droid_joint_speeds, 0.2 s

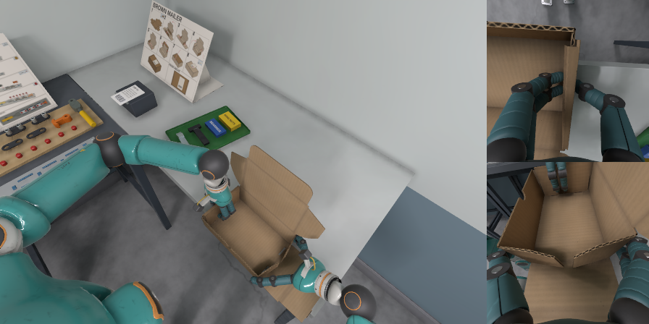R joints 48 53 -36 93 115 -63 29, 472 -100 40, -2 85 -52, 100 -2 -7, 126, tips 0 -91 136, 12 84 140, -12 82 142. L joints 74 44 -55 100 77 -99 -23, 461 114 33, 0 -1 -100, 1 100 -1, 8, tips 0 13 143, 12 -13 145, -12 -13 145. Torso joints 474. Base. Camera 240 -182 759, 44 41 -80, 70 -72 2

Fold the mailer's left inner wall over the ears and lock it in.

[0.00, 0.00, 0.00, 0.00, 0.00, 0.00, 0.00, 0.00, 0.000, 0.021, 0.012, 0.000, -0.014, 0.009, 0.000, -0.019, 0.008, -0.02, 0.00, -0.01, -0.01, -0.02, 0.02, -0.01, 1.00, 0.000, -0.015, -0.002, 0.000, 0.006, -0.001, 0.000, 0.012, -0.002, 0.000, 0.000, 0.000, 0.00]
